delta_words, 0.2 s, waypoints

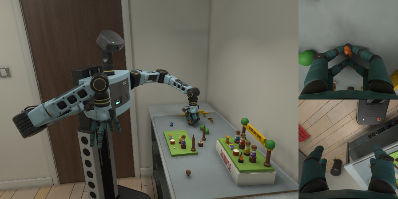R -189 382 736, 0 100 0, 42 0 91, 112, tips 19 -66 131, 19 66 131, -19 66 131, -19 -66 131. L 284 620 1355, 0 100 0, -46 0 89, 16, tips 19 15 130, 19 -17 131, -19 -5 127, -19 6 127. Base. Camera 652, -1 30 95, 100 5 0

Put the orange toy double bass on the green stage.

R right 0t500500500i500500500m500500500r500500500 L left 1 up 15 tipaway 0 close 15t500486494i500522490m500510495r500490494 B500500500
